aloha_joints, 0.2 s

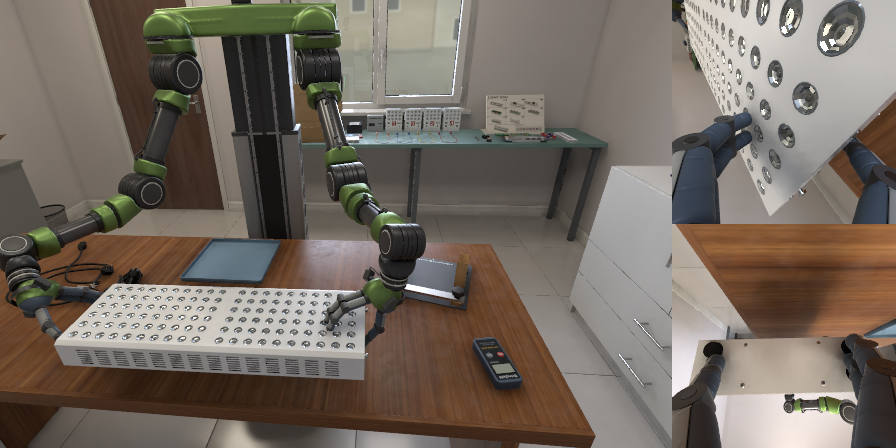R joints 31 28 62 62 -74 159, 640 -327 132, 3 78 -63, -100 1 -4, 126, tips 0 -75 145, 12 74 146, -12 74 147. L joints 18 37 58 10 -95 -90, 695 287 140, 22 -73 -65, -19 62 -76, 94, tips 0 69 143, 12 -43 147, -12 -43 148. Torso joints 637. Base. Camera 1300 292 704, -89 -3 -45, -1 100 -3
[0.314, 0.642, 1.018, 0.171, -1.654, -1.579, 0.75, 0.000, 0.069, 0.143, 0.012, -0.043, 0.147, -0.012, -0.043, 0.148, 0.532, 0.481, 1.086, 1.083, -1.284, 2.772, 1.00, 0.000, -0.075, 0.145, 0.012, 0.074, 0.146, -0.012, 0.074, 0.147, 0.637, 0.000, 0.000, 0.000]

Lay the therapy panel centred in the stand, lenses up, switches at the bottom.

[0.289, 0.679, 1.089, 0.144, -1.750, -1.519, 0.62, 0.000, 0.029, 0.145, 0.012, -0.035, 0.148, -0.012, -0.036, 0.148, 0.499, 0.546, 1.094, 1.097, -1.303, 2.828, 1.00, 0.000, -0.077, 0.144, 0.012, 0.074, 0.146, -0.012, 0.070, 0.148, 0.639, 0.000, 0.000, -0.001]
